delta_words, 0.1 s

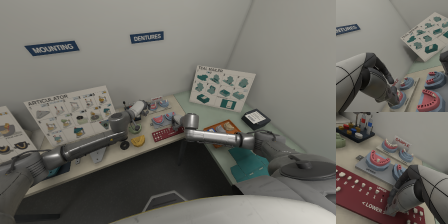R 44 670 445, -14 99 -3, -32 -1 95, 0, tips 18 43 123, 19 58 124, 7 47 73, -11 45 65. L -128 545 497, 27 82 50, -39 57 -72, 0, tips 18 -39 122, 19 -63 124, 7 -47 80, -11 -43 71. Base. Head -12 48. Camera 1526, 0 75 66, 100 0 0

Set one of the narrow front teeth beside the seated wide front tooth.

R up 3t500503499i500496498m500500500r500500500 L right 0t500500500i499500500m500500500r500500501 B500500500
